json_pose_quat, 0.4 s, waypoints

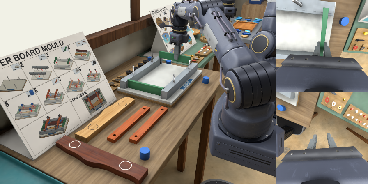R 301 -485 192, 0 0 -100, 48 -88 0, 36. L 462 -280 87, 1 0 -100, 0 -100 0, 11. Base. Camera 5 892 515, 45 -77 -45, -86 -50 0
{"right": {"position": [0.301, -0.485, 0.192], "rotation": [0.002, -0.968, -0.249, 0.000], "gripper": 0.036}, "left": {"position": [0.462, -0.280, 0.087], "rotation": [0.000, -1.000, -0.001, -0.007], "gripper": 0.011}, "base": [0.000, 0.000, 0.000]}

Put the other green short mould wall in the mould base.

{"left": {"position": [0.462, -0.280, 0.079], "gripper": 0.000}}
